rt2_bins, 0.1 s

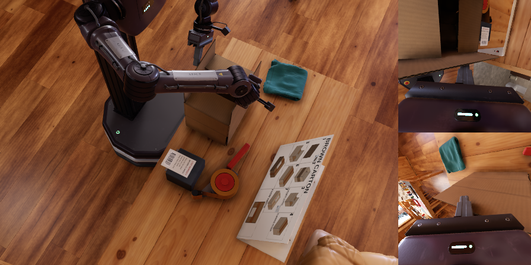R 561 -43 282, -14 57 -81, -3 -82 -57, 0. L 338 -41 282, 14 -57 -81, -4 -82 57, 0. Base. Camera 804 -821 1624, -21 36 -91, 86 51 0

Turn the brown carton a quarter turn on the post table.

0 126 128 128 128 128 128 255 130 128 128 128 128 128 253 128 128 128
